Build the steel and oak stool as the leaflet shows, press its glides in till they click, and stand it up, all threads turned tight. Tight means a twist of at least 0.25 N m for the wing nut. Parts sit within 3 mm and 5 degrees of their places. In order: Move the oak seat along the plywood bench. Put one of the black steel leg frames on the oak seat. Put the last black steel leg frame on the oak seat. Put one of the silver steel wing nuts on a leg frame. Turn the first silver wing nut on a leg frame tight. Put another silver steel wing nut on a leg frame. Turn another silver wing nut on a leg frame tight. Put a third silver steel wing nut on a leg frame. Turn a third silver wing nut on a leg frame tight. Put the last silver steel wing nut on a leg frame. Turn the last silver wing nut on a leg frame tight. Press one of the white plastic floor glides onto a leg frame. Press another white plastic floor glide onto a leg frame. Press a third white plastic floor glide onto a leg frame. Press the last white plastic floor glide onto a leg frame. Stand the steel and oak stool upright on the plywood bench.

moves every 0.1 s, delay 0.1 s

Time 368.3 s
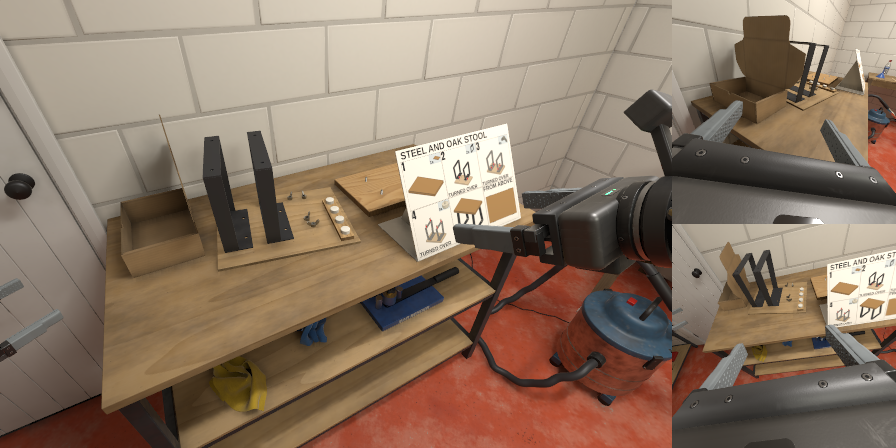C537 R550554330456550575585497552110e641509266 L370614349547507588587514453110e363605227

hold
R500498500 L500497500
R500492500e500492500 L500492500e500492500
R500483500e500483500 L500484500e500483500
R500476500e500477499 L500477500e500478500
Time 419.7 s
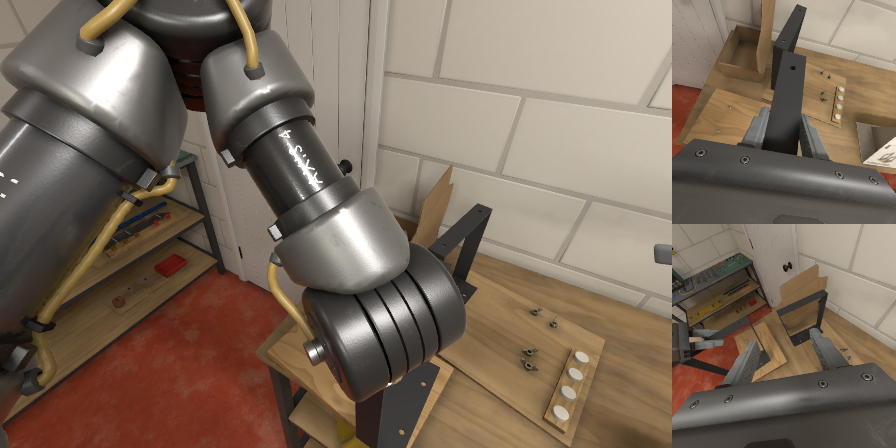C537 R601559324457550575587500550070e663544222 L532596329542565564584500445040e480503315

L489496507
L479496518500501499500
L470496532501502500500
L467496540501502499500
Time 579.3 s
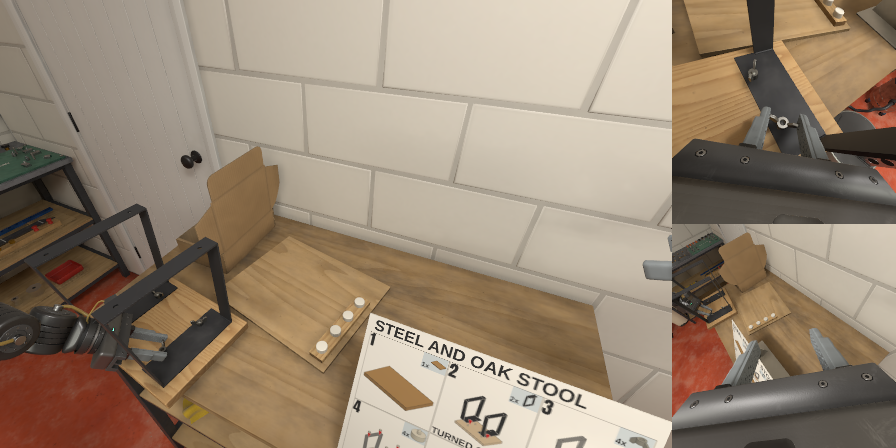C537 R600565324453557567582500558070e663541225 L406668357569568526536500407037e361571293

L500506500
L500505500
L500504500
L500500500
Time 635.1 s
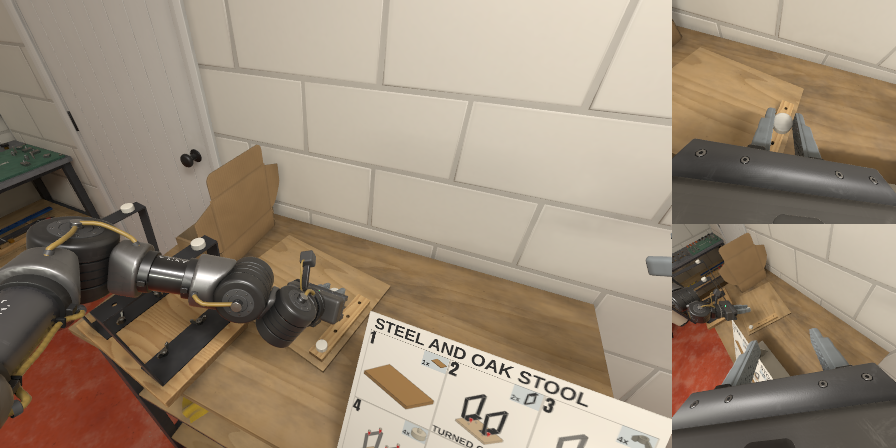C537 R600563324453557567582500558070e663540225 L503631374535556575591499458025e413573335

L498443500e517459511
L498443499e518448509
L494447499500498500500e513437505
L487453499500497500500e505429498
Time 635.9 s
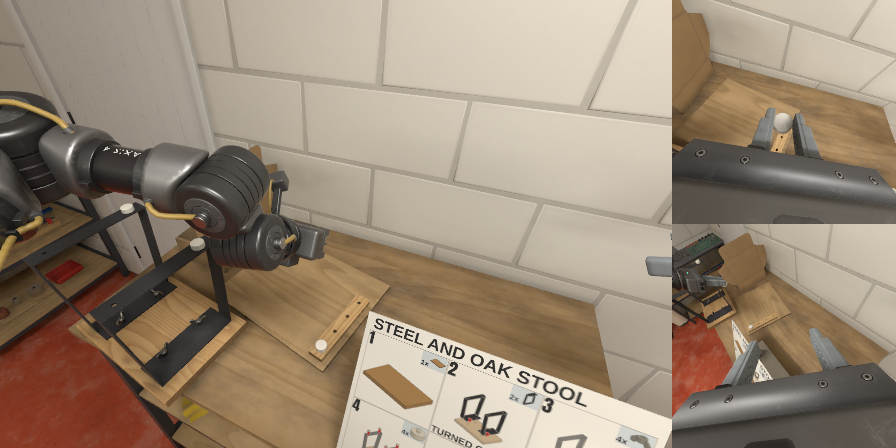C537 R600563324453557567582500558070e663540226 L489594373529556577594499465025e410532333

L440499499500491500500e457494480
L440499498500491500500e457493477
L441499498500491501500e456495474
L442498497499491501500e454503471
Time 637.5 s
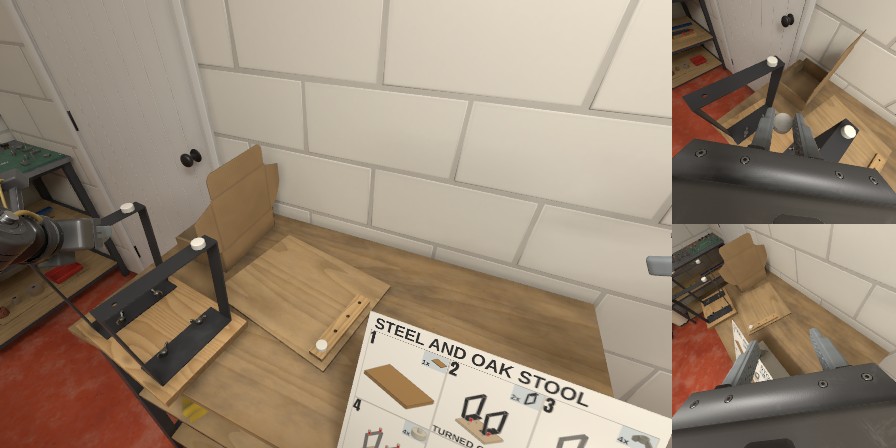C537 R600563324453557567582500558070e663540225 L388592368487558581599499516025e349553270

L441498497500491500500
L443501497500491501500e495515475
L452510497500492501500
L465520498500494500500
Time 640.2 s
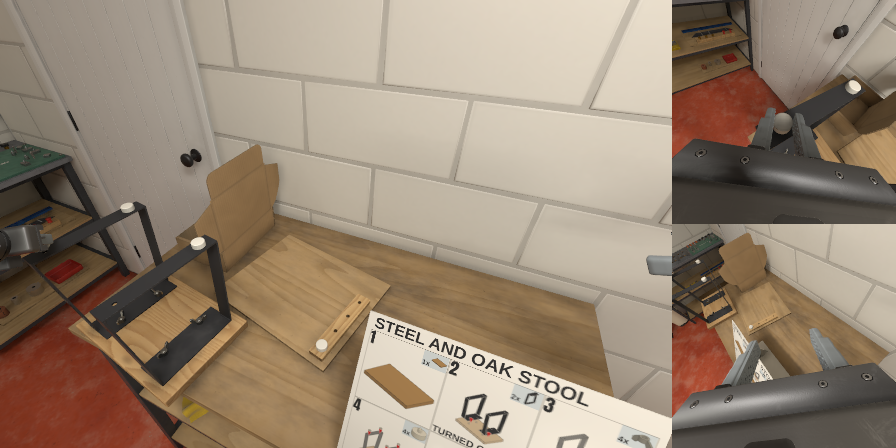C537 R600563324453557567582500558070e663540226 L353605377474558577595500532025e348557264

hold
L500502500
L500505500
L500507500
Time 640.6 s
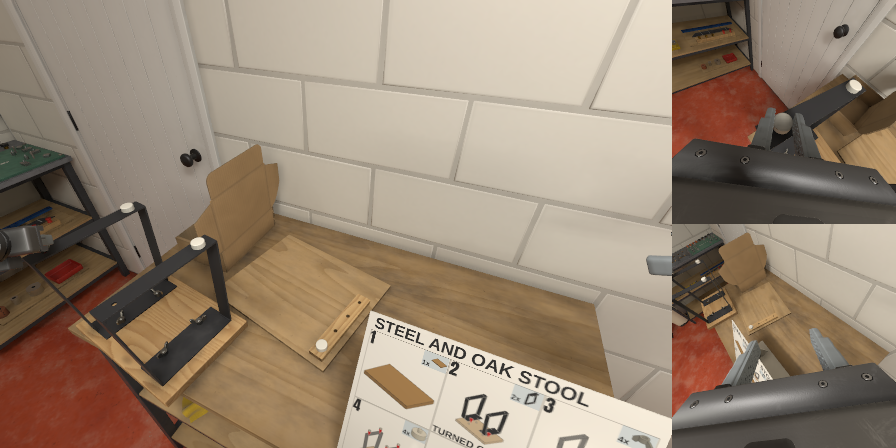C537 R600563324453557567582500558070e663540225 L353606377474558577595500532025e348557264

L500507500
L500507500
L500508500
L500509500
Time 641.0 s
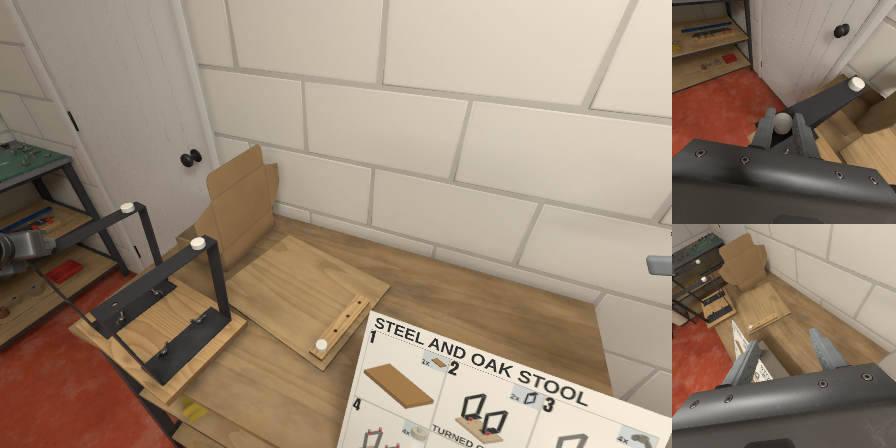C537 R600563324453557567582500558070e663540226 L353607377474557578595500532025e348557265

hold
hold
hold
L499512500
L499515500
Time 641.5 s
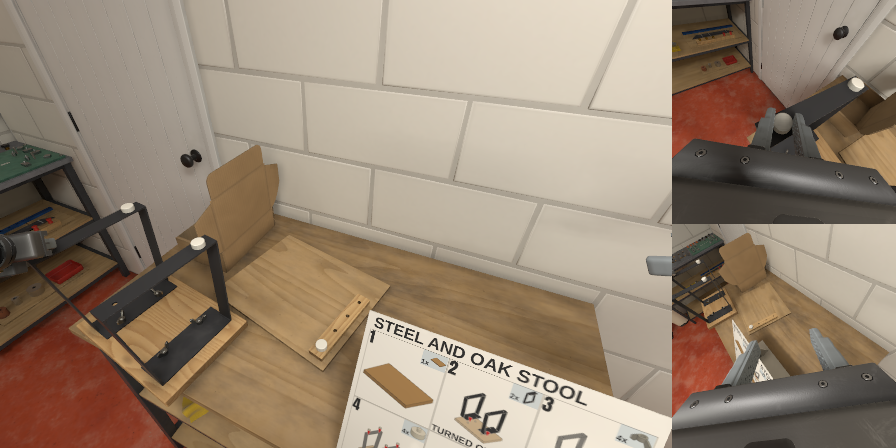C537 R600563324453557567582500558070e663540226 L353607378474556578595500532025e348558265

L499517500
L499519500
L499521501
L499522501
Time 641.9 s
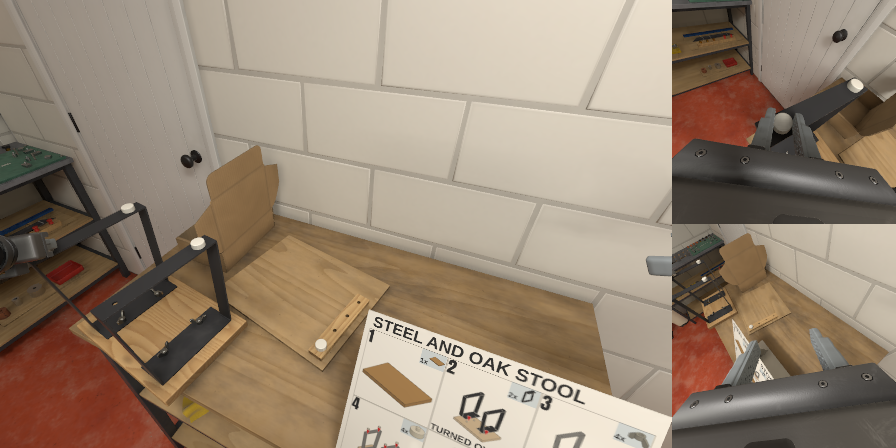C537 R600563324453557567582500558070e662540227 L353608378473555579595500533025e347558265

hold
L500522501
L500523501
hold
hold
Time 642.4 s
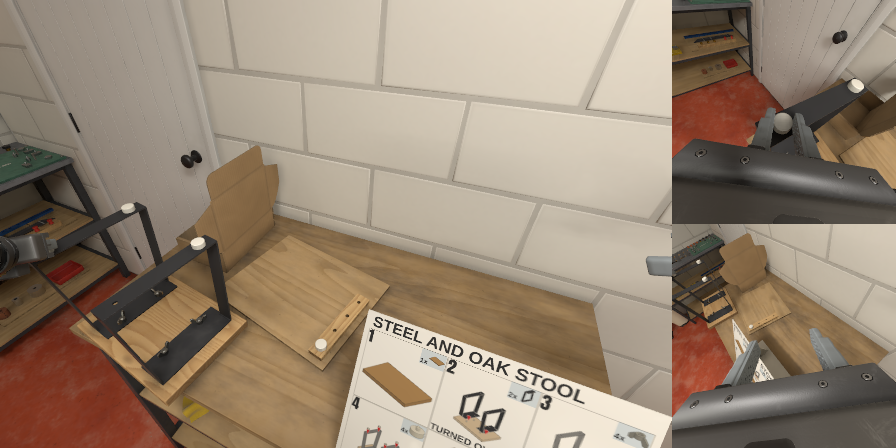C537 R600563324453557567582500558070e662540227 L353608378473554580594500533025e347558266

L500522501
L500520501
L500517501
L500515501
L500512501
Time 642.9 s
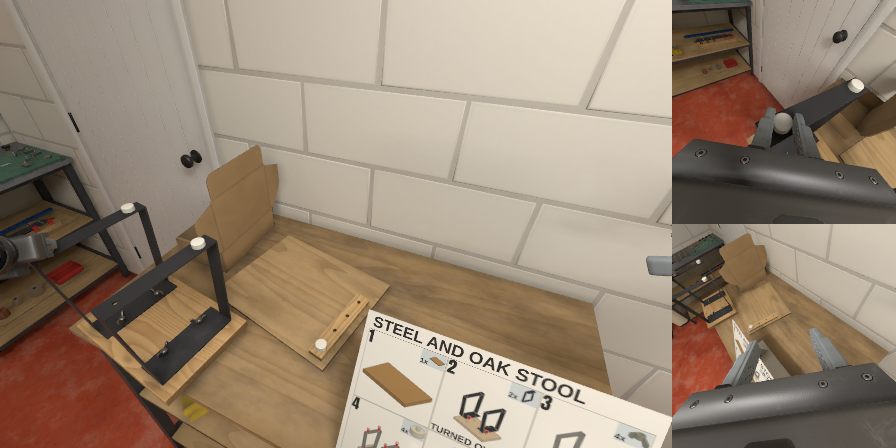C537 R600563324453557567582500558070e662540227 L353608378473555579595500533025e347558265

L500510501
L500508502
L500505502
L500503502
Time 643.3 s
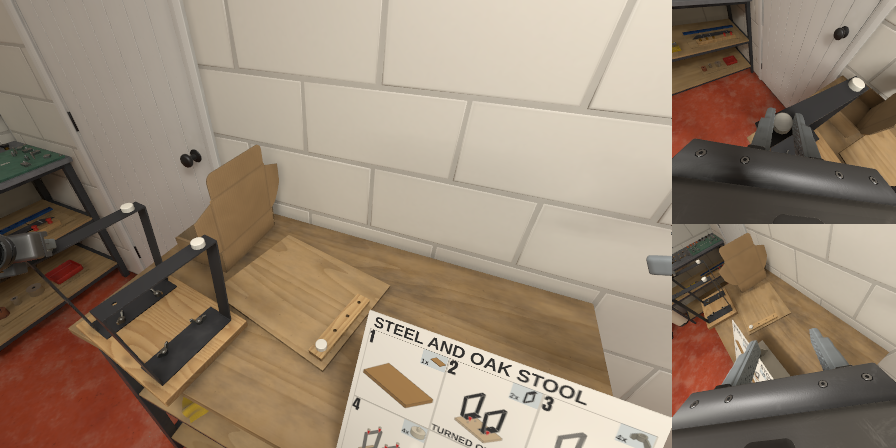C537 R600563324453557567582500558070e663540226 L353608377474557578595500532025e348557265

L500500502
L500498502
L500495502
L500493502
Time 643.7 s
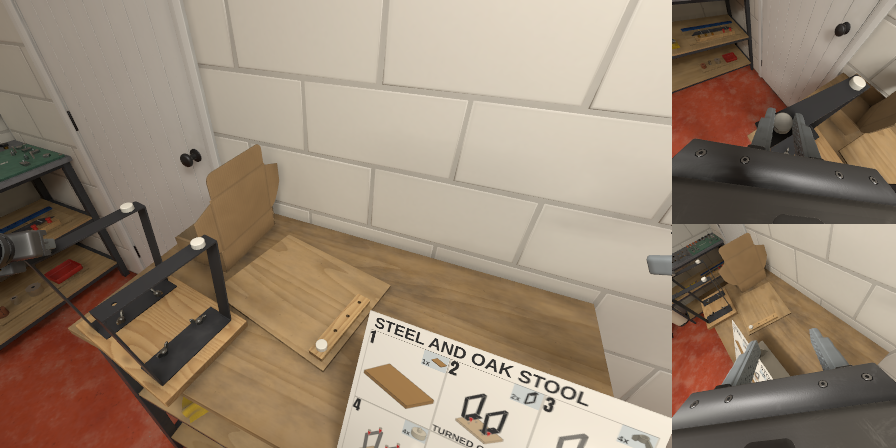C537 R600563324453557567582500558070e663540225 L354608377475559577595500532025e348557265

L500499500500500500500
hold
hold
hold
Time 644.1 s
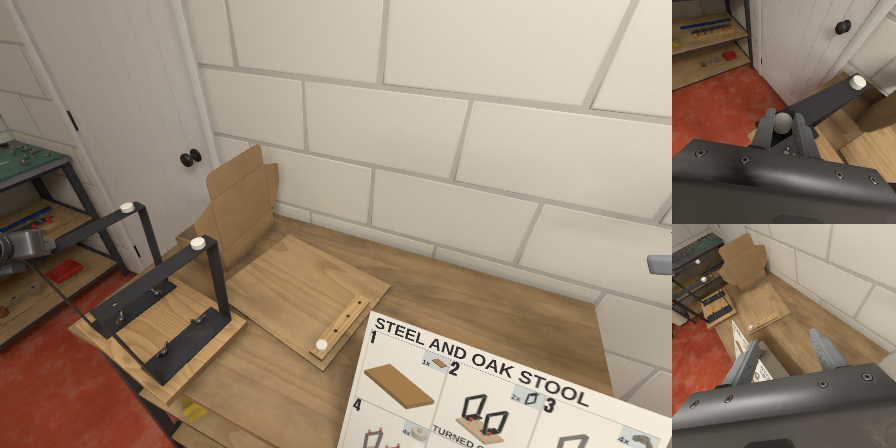C537 R600563324453557567582500558070e663540225 L353608377475559576595500532025e348557265

L500499501501500500500
hold
L500499501501500500521
L499499501
hold
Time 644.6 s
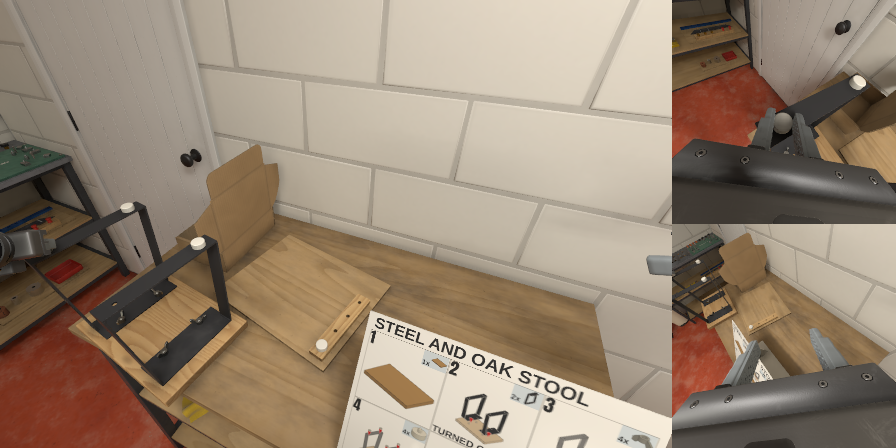C537 R600563324453557567582500558070e663540225 L353607377475559577595499532035e348557265

R500500500
hold
L502492496
L504479490
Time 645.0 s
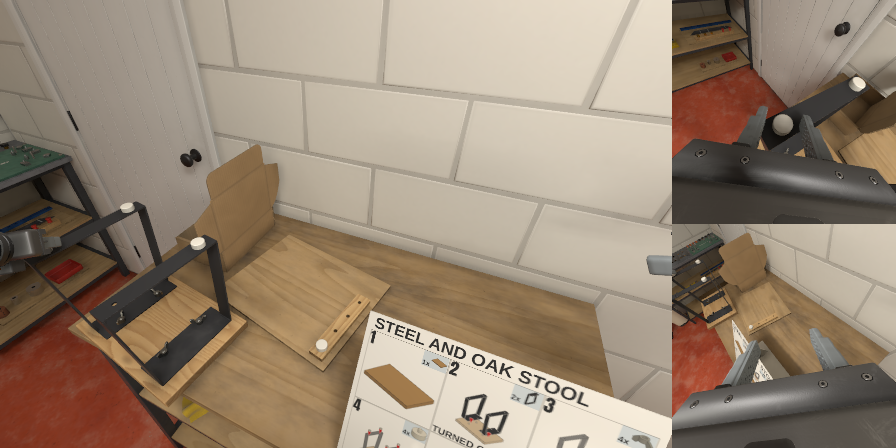C537 R600563324453557567582500558070e663540225 L354606376475559577595499532046e348557264

L505463487
L505453487
L517460491499503500500
L534477495498508501500
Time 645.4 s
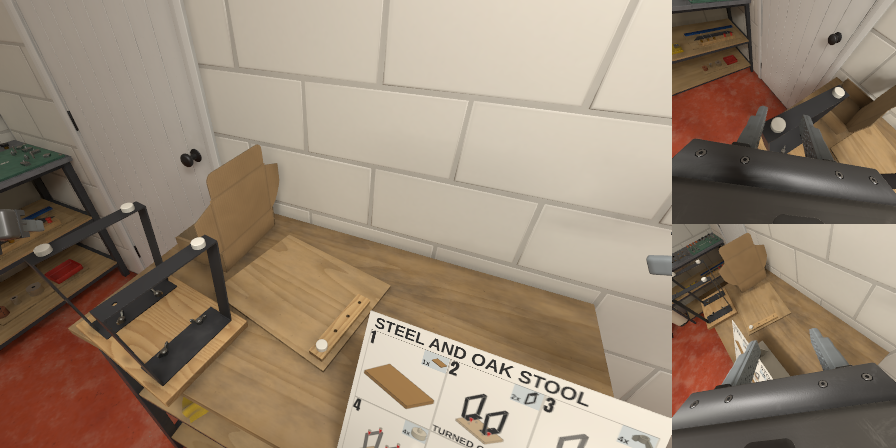C537 R600563324453557567582500558070e663540226 L357590372476559577595499530046e348556262

L549492498497513501500
L557500498497515501500
L560503496497516501500
L561503495497516501500
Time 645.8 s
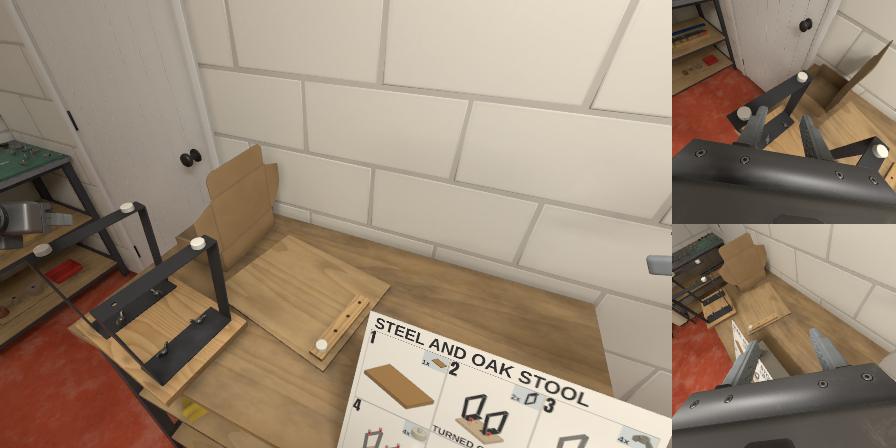C537 R600563324453557567582500558070e663540225 L380588370491561578599502510046e349554268

L561503495497516501500
L561503495498516501500
L559504495497516501500
L559504495497516500500e511487526
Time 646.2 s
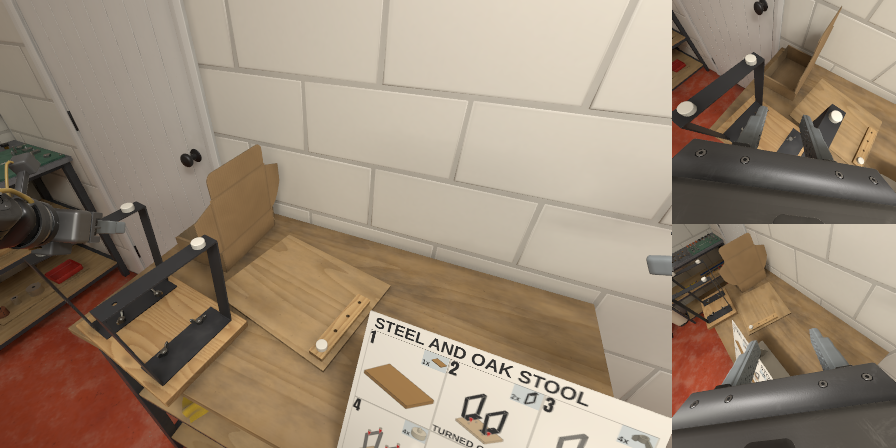C537 R600563324453557567582500557070e663540225 L405590368508564576599504487046e352550278

L560504495497517500500e514484530
L559503495497516501500e515483530
L560503494497516501500
L560503494498516501500
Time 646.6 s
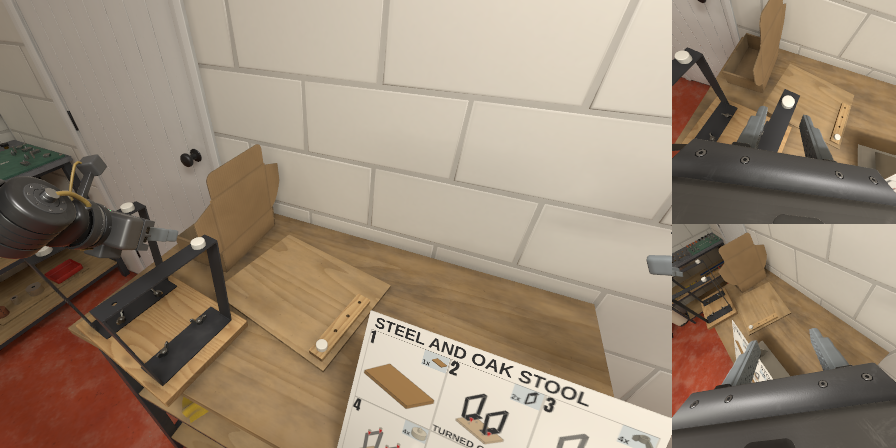C537 R600563324453557567582500557070e663540225 L431591366524568570593504464046e359543292

L560504494497517500500
L559504494497517500500
L559503494497516501500e529489535
L560503493498516501500e534487535
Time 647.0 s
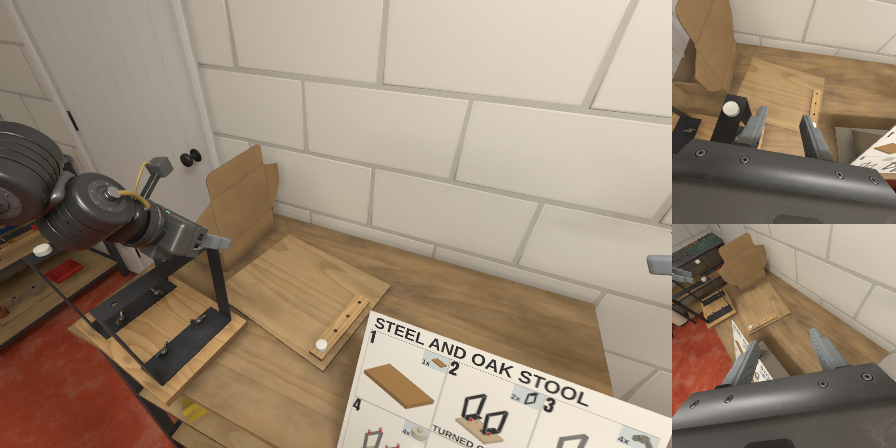C537 R600563324453557567582500557070e663540225 L456593364539571559582503443046e370538307

L559503493498516501500
L559502493497516501500
L555506494497515500500
L549511494498514500500
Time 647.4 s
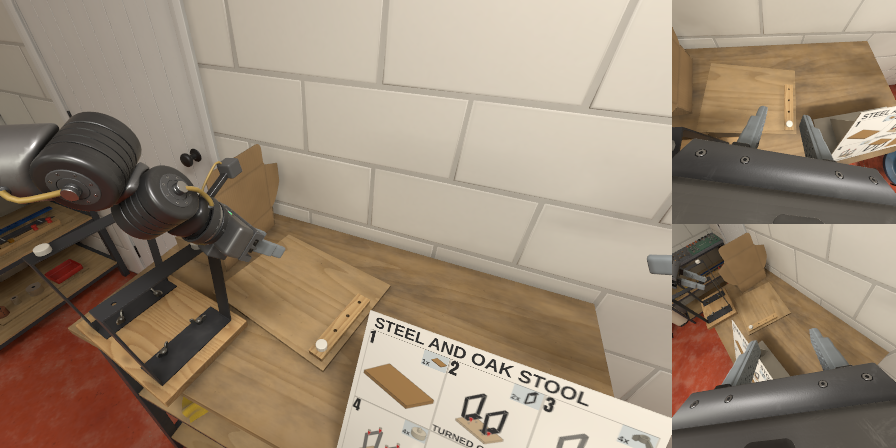C537 R600563324453557567582500557070e663540225 L481594361550573546567502425046e385535321

L535524495499510500500e524511519
L521536497499506500500
L508547499
L501554500
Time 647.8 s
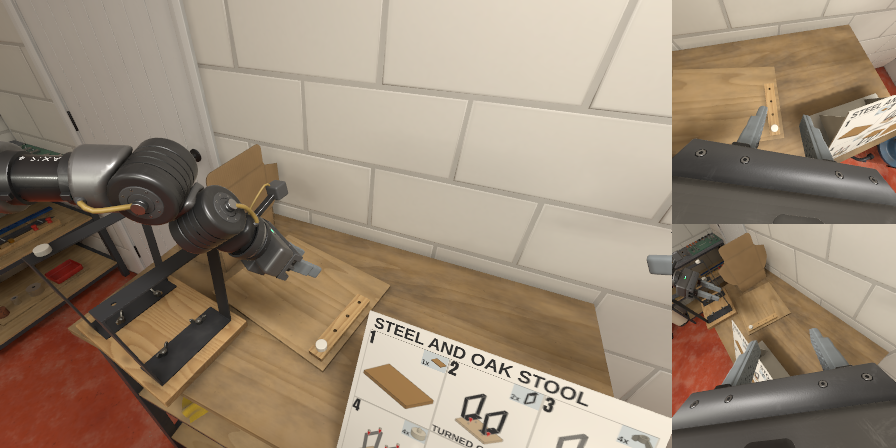C537 R600563324453557567582500558070e663540225 L492609360554574539558501419046e393544328

L499557501
L500557502e501539502
L503556503
L504555504
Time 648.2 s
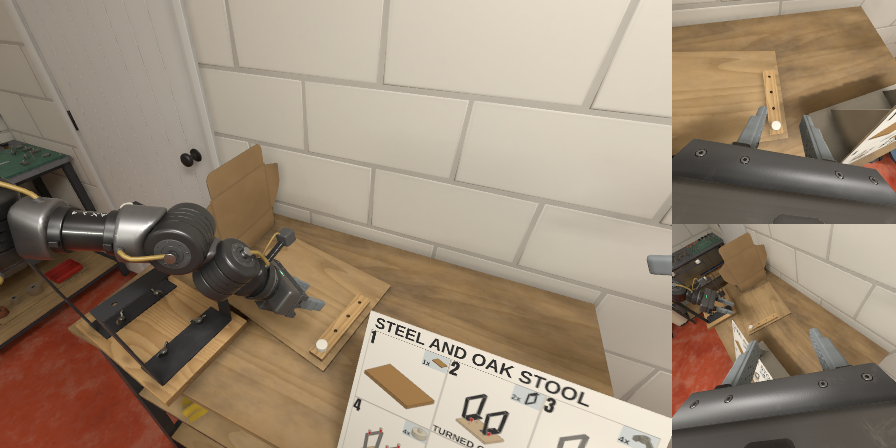C537 R600563324453557567582500558070e663540225 L493633361554574539558500419046e395561329

L505557504
L505556505
L504548504
L503534503
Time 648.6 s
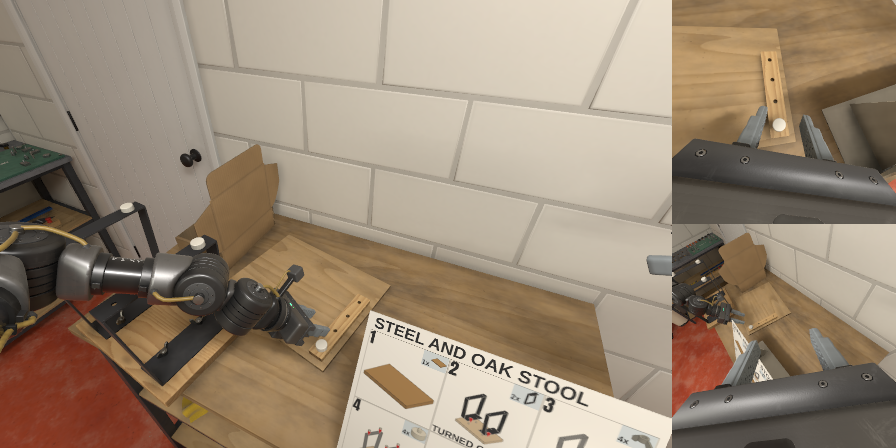C537 R600563324453557567582500558070e663540225 L495656363554574539558500419046e399578328

L502518502e506510500
L501507500
hold
hold
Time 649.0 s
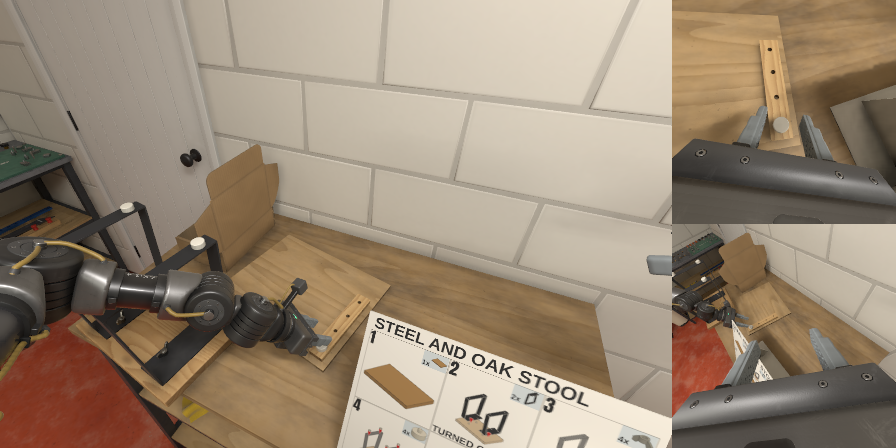C537 R600563324453557567582500558070e663540225 L495661363554574540558501419046e401580328

hold
L501509501
L503517501
L504520501
L503518501
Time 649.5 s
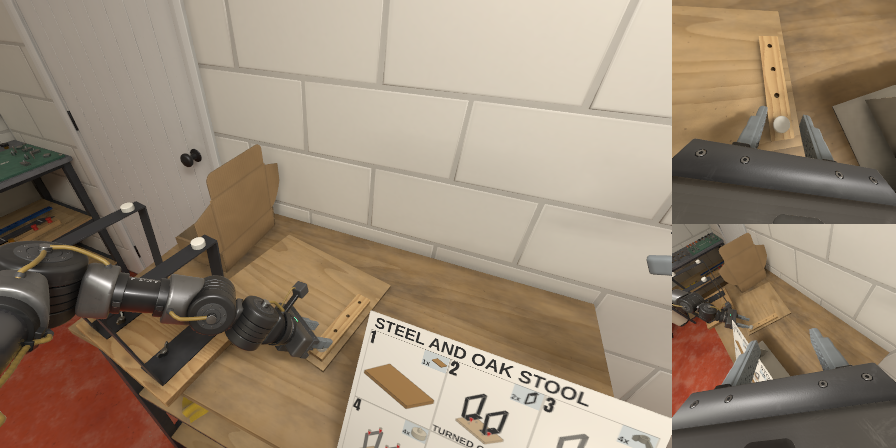C537 R600563324453557567582500558070e663540225 L496665364554574540558501419046e403584328

L502515500
L500511500
L500506500
hold
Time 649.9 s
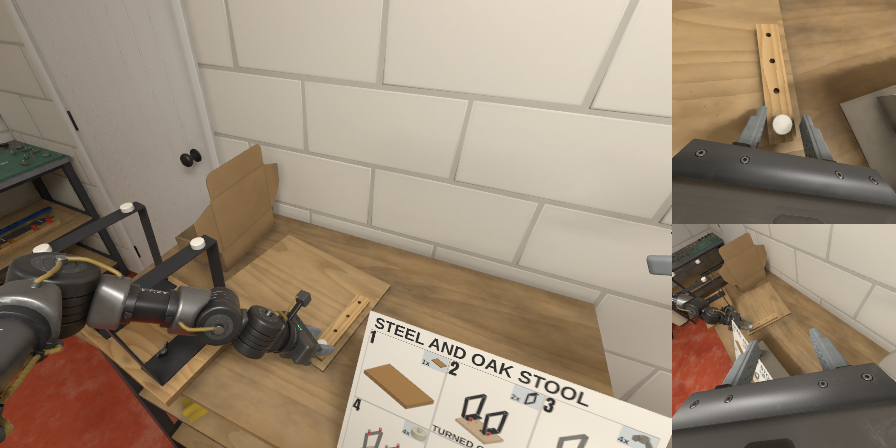C537 R600563324453557567582500558070e663540225 L497671364554574540558501419046e404588327

hold
L500500500500500500460
L499500500500500500460
L499500500500500500460
L500499499500500500460
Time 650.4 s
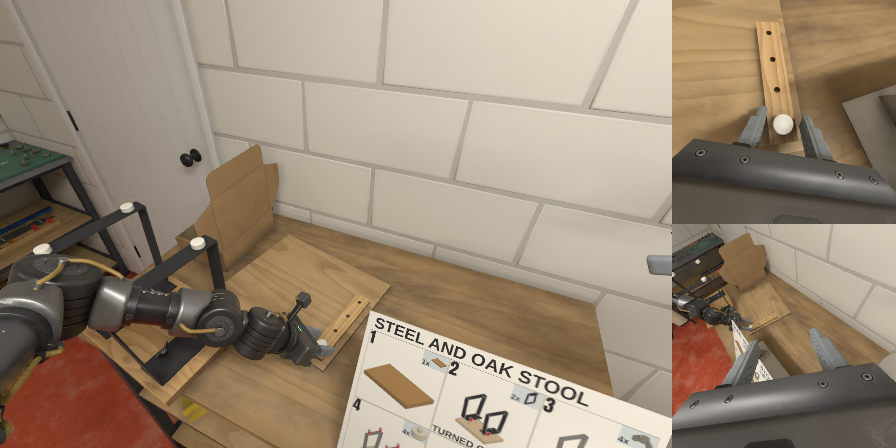C537 R600563324453557567582500558070e663540225 L497671364554574540558501419035e404588327

L500499500500500500472
L500500500
hold
hold
hold
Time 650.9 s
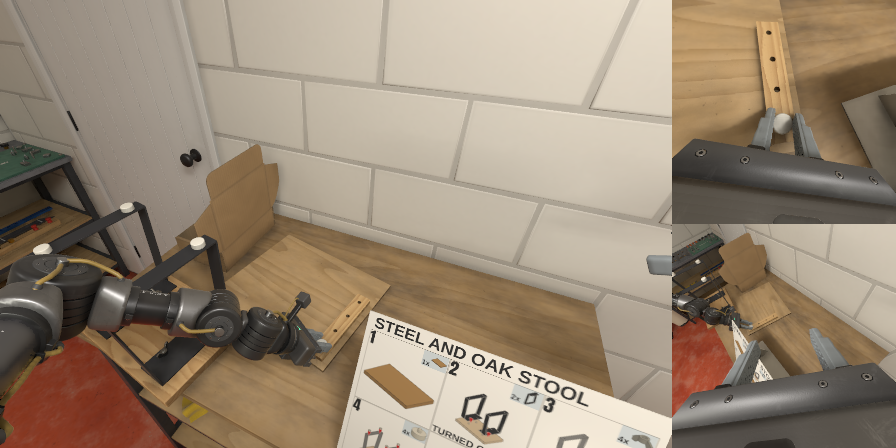C537 R600563324453557567582500558070e663540225 L497671364554574540558501419025e404588327

L500493500
L500484500
L497469498
L495456495
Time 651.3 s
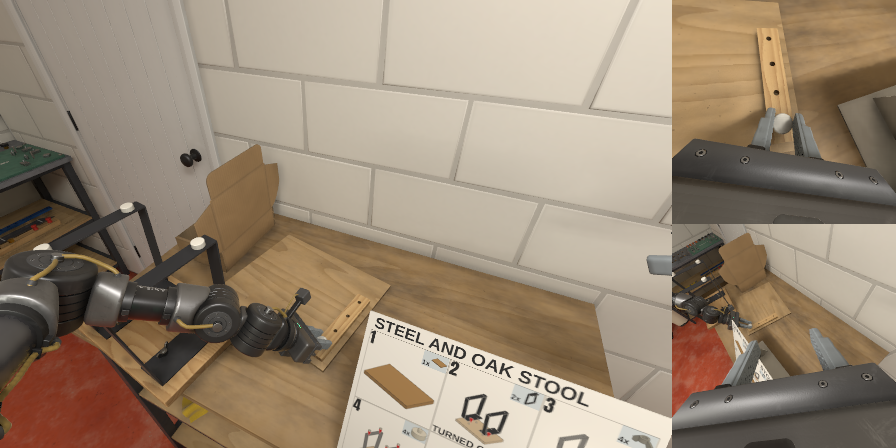C537 R600563324453557567582500558070e663540225 L496665363554574540559501419025e402584327

L494448494e486464504
L493446494e486462503
L493446494e488461502
L492448494e488462500
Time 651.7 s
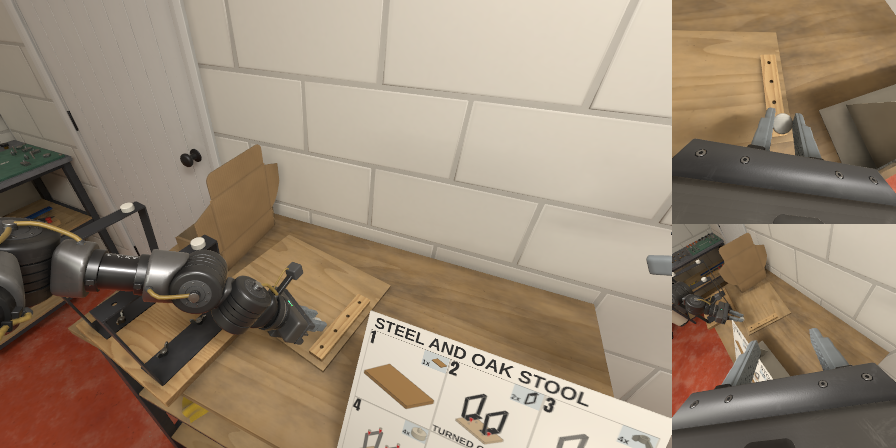C537 R600563324453557567582500558070e663540225 L493642361554574540559501419025e396569328

L486453494e484466495
L479459492e479470489
L468466490500501500500e468474481
L459473489e460482473
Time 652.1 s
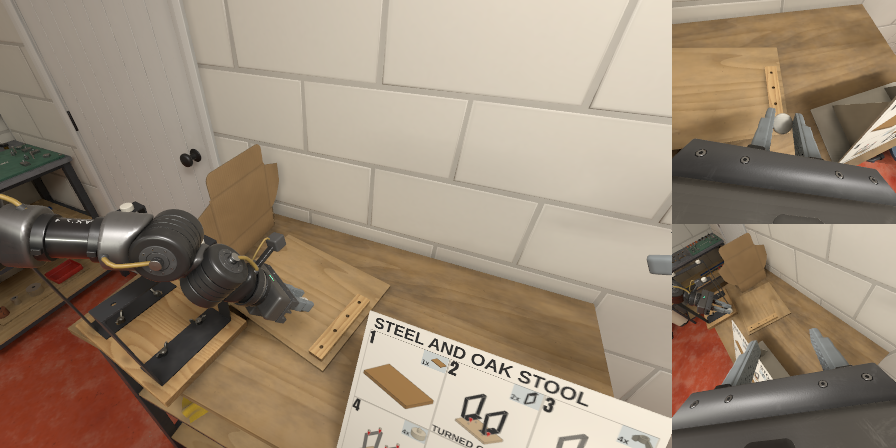C537 R600563324453557567582500558070e663540225 L484625357554574540558501419025e386556323

L453479488e456489465
L451481488e457491460
L450481488500501500500
L451481488
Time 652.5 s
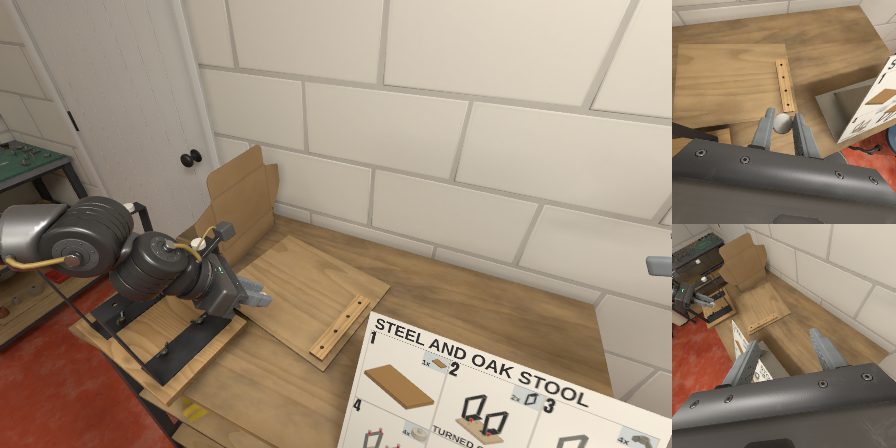C537 R600562324453557567582500558070e663540225 L464615352555574539558501418025e368551306

L451480488
L451481488
L450481488500501500500
L451482488
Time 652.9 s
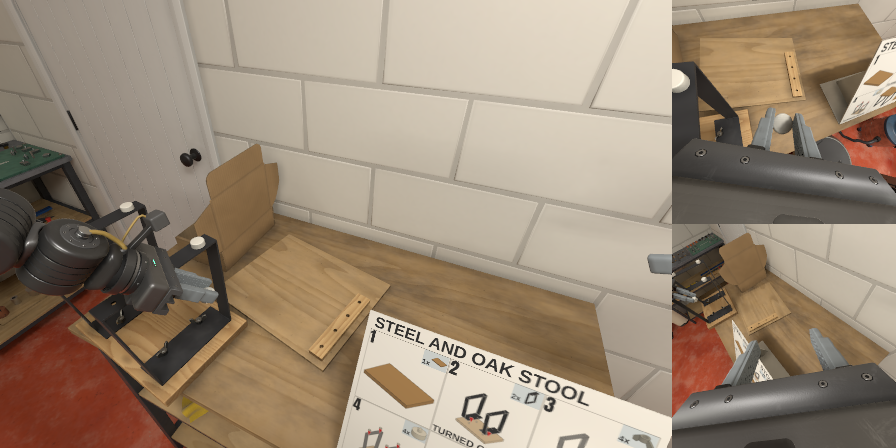C537 R600562324453557567582500558070e663540225 L443607347555574539557501418025e355551285

L451481488
L451481488
L451481489499501501500
L450481489
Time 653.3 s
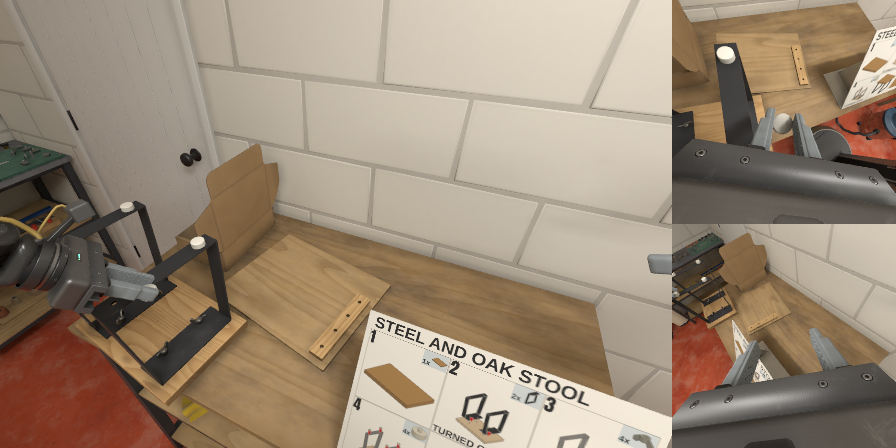C537 R600562324453557567582500558070e663540226 L422599341555574538556501417025e348555265

L451481489
L452484489500501500500
L461497491e498508481
L473511495e500508486
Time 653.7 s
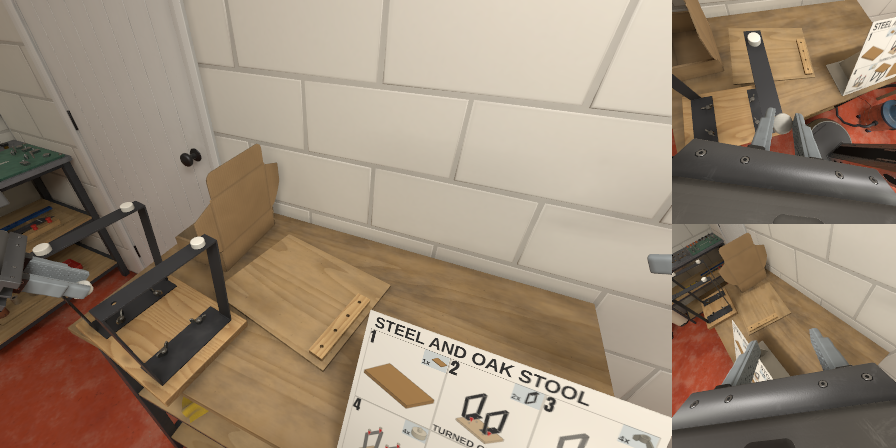C537 R600562324453557567582500558070e663540226 L403594336556574538555501417025e347558253

L486520498e500505490
L495523500e500504494
L500515501
hold
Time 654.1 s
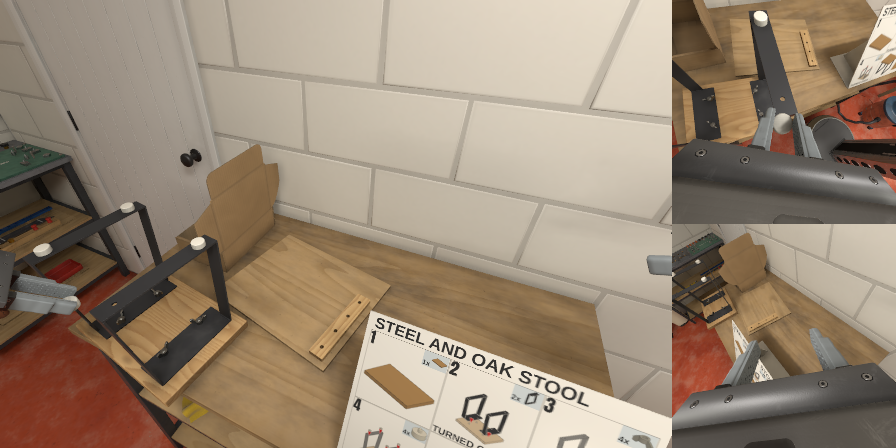C537 R600563324453557567582500558070e663540225 L400602336556574537555500417025e347560250

hold
hold
hold
hold
L508501507
